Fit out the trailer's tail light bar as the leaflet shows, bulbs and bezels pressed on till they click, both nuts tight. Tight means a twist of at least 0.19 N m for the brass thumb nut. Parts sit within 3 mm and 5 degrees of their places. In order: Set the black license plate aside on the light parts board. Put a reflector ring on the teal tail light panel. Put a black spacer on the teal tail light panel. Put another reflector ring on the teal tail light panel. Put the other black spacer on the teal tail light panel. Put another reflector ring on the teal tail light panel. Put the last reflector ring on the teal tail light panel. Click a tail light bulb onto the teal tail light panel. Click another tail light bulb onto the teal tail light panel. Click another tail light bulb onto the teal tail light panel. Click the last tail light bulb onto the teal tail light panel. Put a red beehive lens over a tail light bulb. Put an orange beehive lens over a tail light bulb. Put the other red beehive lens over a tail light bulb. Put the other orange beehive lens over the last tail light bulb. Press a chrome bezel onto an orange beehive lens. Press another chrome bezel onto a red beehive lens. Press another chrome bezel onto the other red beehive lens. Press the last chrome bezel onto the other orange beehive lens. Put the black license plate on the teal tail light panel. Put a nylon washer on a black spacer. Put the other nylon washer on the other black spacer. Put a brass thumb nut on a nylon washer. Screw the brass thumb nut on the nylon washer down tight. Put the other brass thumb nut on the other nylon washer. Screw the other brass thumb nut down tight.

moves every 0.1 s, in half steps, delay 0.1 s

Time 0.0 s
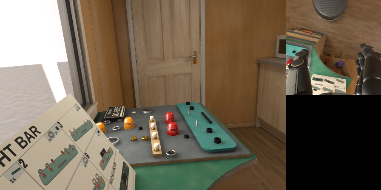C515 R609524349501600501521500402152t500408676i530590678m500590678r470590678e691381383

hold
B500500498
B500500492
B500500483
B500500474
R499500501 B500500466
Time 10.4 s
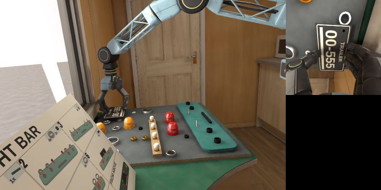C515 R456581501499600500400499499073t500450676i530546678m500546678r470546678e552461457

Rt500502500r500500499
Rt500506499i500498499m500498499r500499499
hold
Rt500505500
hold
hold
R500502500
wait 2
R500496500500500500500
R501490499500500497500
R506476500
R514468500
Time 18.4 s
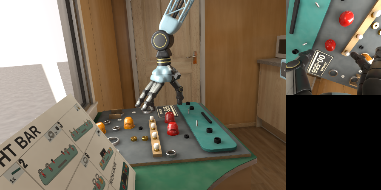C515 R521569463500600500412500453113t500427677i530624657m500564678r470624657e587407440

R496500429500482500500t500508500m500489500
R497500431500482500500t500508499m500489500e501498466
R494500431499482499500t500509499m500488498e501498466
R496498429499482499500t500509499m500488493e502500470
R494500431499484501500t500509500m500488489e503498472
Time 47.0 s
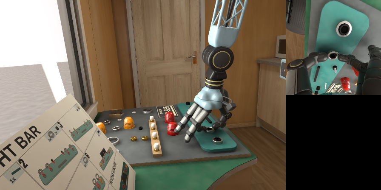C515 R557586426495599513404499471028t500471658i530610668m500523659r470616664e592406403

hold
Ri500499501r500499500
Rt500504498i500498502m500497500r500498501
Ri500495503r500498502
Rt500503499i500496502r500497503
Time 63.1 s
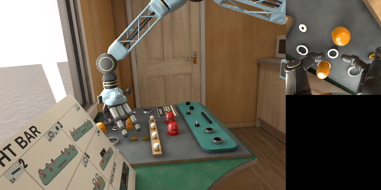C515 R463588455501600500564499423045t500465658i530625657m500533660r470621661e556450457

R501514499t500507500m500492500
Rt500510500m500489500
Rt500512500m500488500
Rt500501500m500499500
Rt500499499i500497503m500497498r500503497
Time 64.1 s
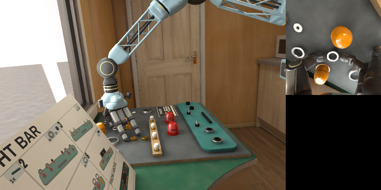C515 R464591455501600499564499423032t500470658i530619662m500525660r470617664e556452457

hold
Ri500493505m500496499r500493505
Ri500492506r500492506
R499494501
R500486503
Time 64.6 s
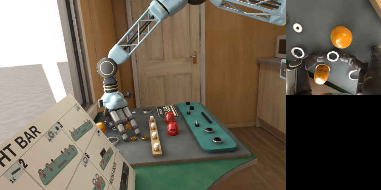C515 R464591454501600499564498423031t500470658i530616664m500525660r470615665e556452458

R500472503503506503500
R506458503501514501500
R525446509501528501500e523446483
R546442519501542499500
R569448525500552500500
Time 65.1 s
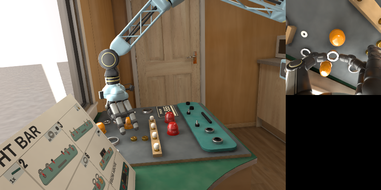C515 R467581456500600500552500414031t500470658i530609669m500525660r470609669e559444456

R584462533499558499500
R594476540499560499500
R595484539500560497500
R597490537500560497500
R597492537499560499500
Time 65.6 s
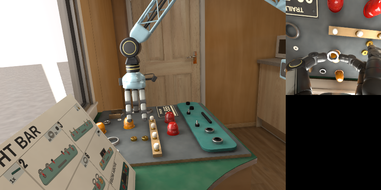C515 R490573465499600500500500400031t500470658i530609669m500525660r470609669e572425454

R597496540499558499500
R598498541500558497500e537460489
R597500540500560497500e533464488
R597500537499560499500e534468492
R597500540499558499500e534470498
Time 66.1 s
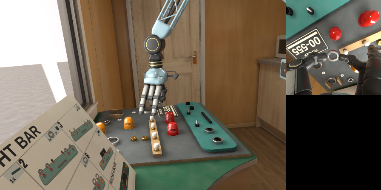C515 R515573476499600500447500415031t500470658i530609669m500525660r470609669e583413453

R597502540500558497500
R597504537500560497500
R597506537500560500500
R597510540500558500500
R593514539500556497500
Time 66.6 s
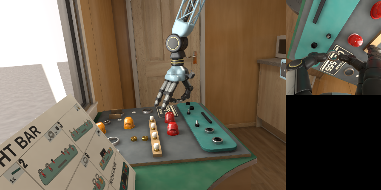C515 R541574486499600500410499455031t500470658i530609669m500525660r470609669e592406453

R576524530500542497500
R552528519500524497500
R528528512500510500500
R510522504
R501512501
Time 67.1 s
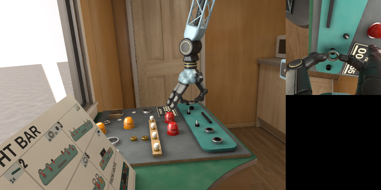C515 R556580492499600500402499482031t500470658i530609669m500525660r470609669e594405459

R499504499
hold
hold
hold
R500504500
R499510501
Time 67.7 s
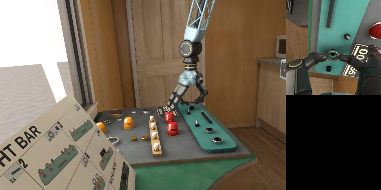C515 R556581492499600500402499481031t500470658i530609669m500525660r470609669e592407460

R499518501
R499522499
R500522500
R500518500
R500514500
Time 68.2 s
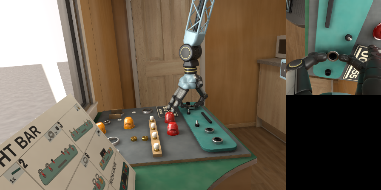C515 R556586492500600500402500481031t500470658i530609669m500525660r470609669e590409462

R500508500
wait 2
Rt500501499m500498499
Rt500500499m500499500
Rt500499500m500501500
Rt500499500
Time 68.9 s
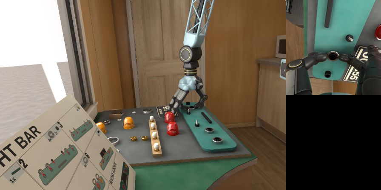C515 R556587492499600500402500481032t500470658i530609669m500525660r470609669e589411463

Rt500499500m500501500
Rt500498500m500502500
Rt500494501i500501499m500506500r500501499
Ri500508494m500508500r500508494
Rt500496501i500512491m500506500r500512491
Ri500512491m500502500r500512491
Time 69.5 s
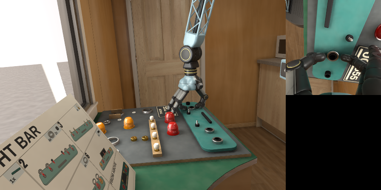C515 R556587492499600500402499481044t500465658i530613666m500532660r470613666e589411463

Ri500509492r500509492
Ri500505496m500497499
R500494500t500503500i500499501m500492498r500499500
R500486500t500507498i500496503m500488495r500497503
R500470500500498500500t500501500i500503497m500502501r500505496
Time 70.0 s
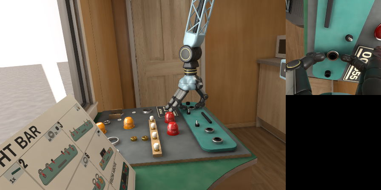C515 R555586492499600500402499481040t500465658i530621660m500528659r470618662e589410463

R499454499499494499500t500499500r500505496
R479448495500482500500m500508503r500506495
R445454492500466500500m500504501r500503497e506486469
R415468487501454499500t500499500e486504474
R398482484501446499500e475516488
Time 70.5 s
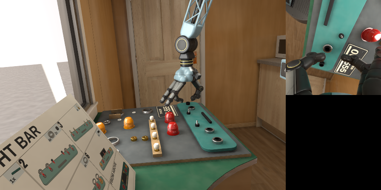C515 R545575491500600500409500459044t500465658i530624657m500532660r470624658e593405456

R394490482500444500500e469524499
R393494484500444500500
R393498481500444500500
R393500481500444500500
R393500484500446503500
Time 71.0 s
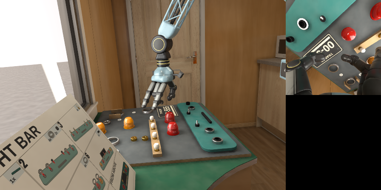C515 R520573486501600500437501422044t500465658i530624657m500533660r470624657e585412456

R393500484500446503500
R394500482500444503500
R394500482500444503500
R393500484500444503500e457554510
R393500484501444501500
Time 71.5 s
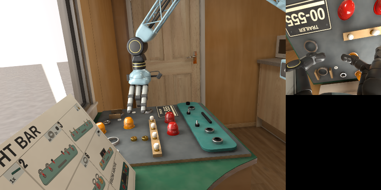C515 R492573482500600500484500401044t500465658i530624657m500533660r470624657e575424461

R394500482501444501500
R394500482500446503500
R394502485500446503500
R394504482500444503500
R406510483501454501500
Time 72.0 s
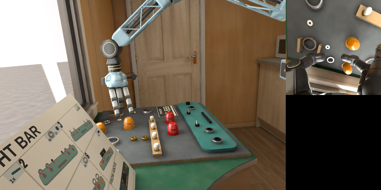C515 R463574477501600500535500406044t500465658i530624657m500533660r470624657e563442463

R425514489501470501500
R453518492500486503500
R479520498500496503500
R494516500
hold
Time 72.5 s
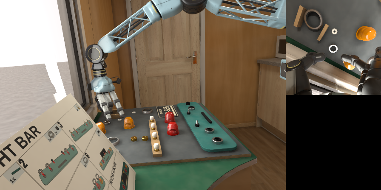C515 R449578475501600500553500415044t500465658i530624657m500533660r470624657e554460463

hold
hold
hold
hold
R501512499500502500500
R501524499500504500500
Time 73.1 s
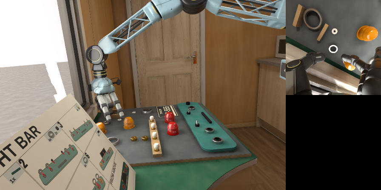C515 R449579475500600500552500415044t500465658i530624657m500533660r470624657e554460463

R501540499500504500500
R501548499
R503546500
R500536500t500504500m500498500
R500522500t500507500m500495500
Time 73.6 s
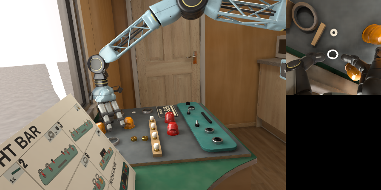C515 R450589475500600500551500414044t500465658i530624657m500533660r470624657e552465463

R500514500t500510500m500491500
Rt500511500m500489500
Rt500510500m500488500
Rt500498499i500499501m500498499r500499501
Rt500498498i500493506m500496497r500493506
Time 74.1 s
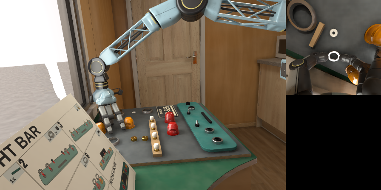C515 R450591474500600500551500414030t500474659i530624657m500527661r470624657e551467463

hold
Rt500502498i500492506m500495498r500492506
Ri500492506m500496499r500492506
hold
Ri500492506r500492506
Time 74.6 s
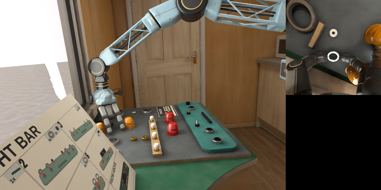C515 R450591474500600499551499414032t500471657i530618662m500526660r470617663e551467463

hold
R500502503i500492506r500492505
R500496503
R500488503i500492505r500492505
R500474503503506503500i500494504r500493505
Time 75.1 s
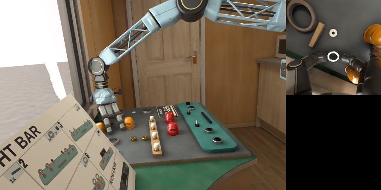C515 R450590474501600499551499414032t500471657i530613666m500526660r470612667e551467464

R506458503501512501500
R525444509501522499500i500496502r500497502
R546440516501532499500
R570448524500542500500
R587460530500546500500e548404498
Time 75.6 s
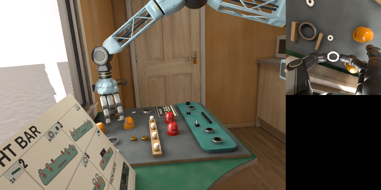C515 R456578477500600500533500406032t500471657i530605671m500526660r470605671e556455463

R597474534499548499500e548412498
R598482533499548499500
R601490536499548499500
R601494536500548497500
R601496536500546497500
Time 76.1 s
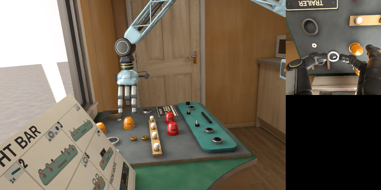C515 R482573486499600500489500401032t500471657i530605671m500526660r470605671e569432464

R600498534499546499500
R601500536499548499500
R601500536500548497500
R601500533500546497500
R600500534499546499500
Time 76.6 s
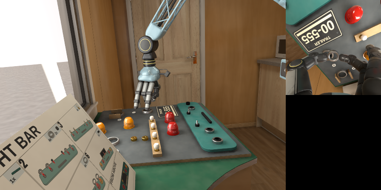C515 R509573495499600500448500415032t500471657i530605671m500526660r470605671e580419464

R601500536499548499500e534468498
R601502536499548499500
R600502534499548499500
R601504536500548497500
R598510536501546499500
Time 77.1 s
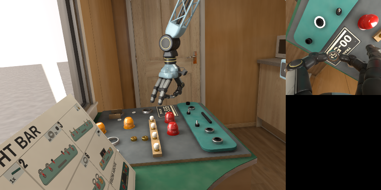C515 R535573505499600500416499446032t500471657i530605671m500526660r470605671e590410465

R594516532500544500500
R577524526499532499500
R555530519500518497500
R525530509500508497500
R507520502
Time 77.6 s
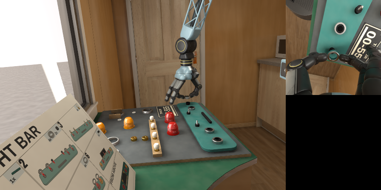C515 R555579512500600500404500472032t500471657i530605671m500526660r470605671e595408470

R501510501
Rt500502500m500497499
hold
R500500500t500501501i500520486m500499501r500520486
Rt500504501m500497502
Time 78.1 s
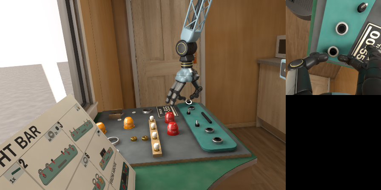C515 R556581512500600500404500473025t500474657i530605671m500522658r470605671e594410471

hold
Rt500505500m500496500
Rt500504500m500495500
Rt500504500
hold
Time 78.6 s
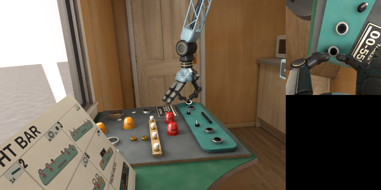C515 R556581512500600500404500473015t500479658i530625657m500517660r470624657e594410471

Rt500499500
R500502500506500503500t500497500m500502500
R500502497514500506500t500491501m500509500
R502502493525500509500t500487501m500516500
R502502493532500511500t500487501m500515500
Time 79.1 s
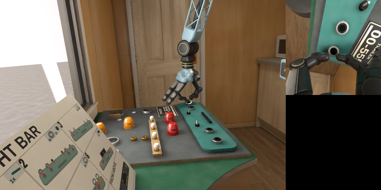C515 R556581512497600506404499473021t500475658i530625657m500520660r470624657e594409469

R502500493534500512500t500491501m500510500
R502500493532500511500
R500500494532500511500t500498500
R500502494530500510500t500499499
R501504496524500508500t500500499
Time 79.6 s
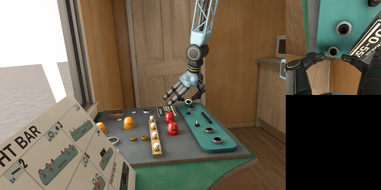C515 R556581511486592536404496472045t500465658i530625657m500533660r470624657e584410446

R501512499514500503500
R499518499
R500520500
R500514500
hold
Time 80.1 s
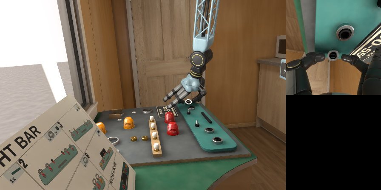C515 R556585511485590541404497472045t500465658i530625657m500533660r470624657e579414441

R500502500
Rt500499500m500499500
Rt500502500m500496500
R500502500t500506500m500492500
Rt500509500m500490500
Rt500511500m500489500
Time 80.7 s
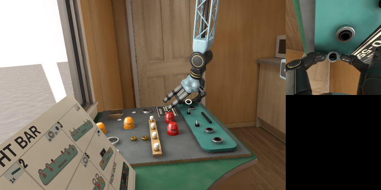C515 R556585511485590541404497472034t500469658i530625657m500526660r470624657e578415442

Rt500508500m500493500
Rt500499499i500499501m500498498r500499501
Rt500500498i500495504m500495496r500494505
Ri500492507r500493506
Rt500504498i500492507m500493497r500493506
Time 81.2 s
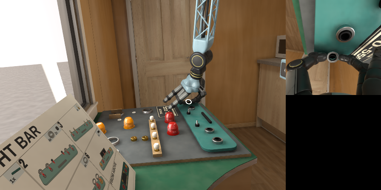C515 R555585511485590541404497472032t500470658i530621660m500524660r470621660e578415442

Ri500492506m500494499r500492506
Rr500492506
Ri500495503m500495499r500493505
Ri500494504r500493504
Ri500493504
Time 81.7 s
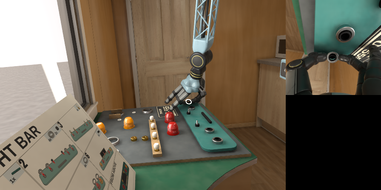C515 R556585511485590541404497472031t500470658i530611668m500524660r470611668e578415442

Ri500493504r500496503
Rr500494503
Ri500495503r500495503
R501498501493500498500r500499500
R501496501483498497500i500496502m500494498r500498501
